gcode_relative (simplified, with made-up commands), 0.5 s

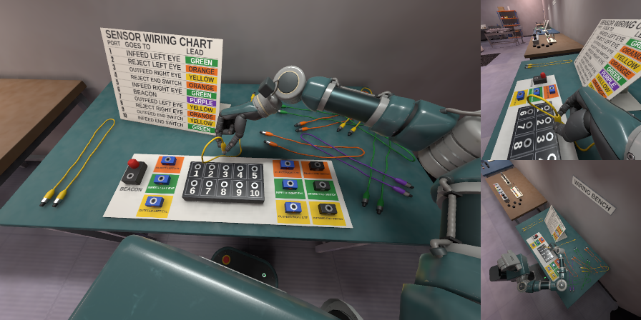R 378 160 109, -61 15 -78, 23 97 1, 3, tips 14 33 124, 16 58 125, 6 45 62, -10 43 55, -22 42 51. Base. Head 19 56. Camera 121 21 467, 52 18 -83, 33 -94 0

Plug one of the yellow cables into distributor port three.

G91 G1 X0.7 Y-9.0 Z-2.8 A0.1 B0.1 C-14.5 S0.0
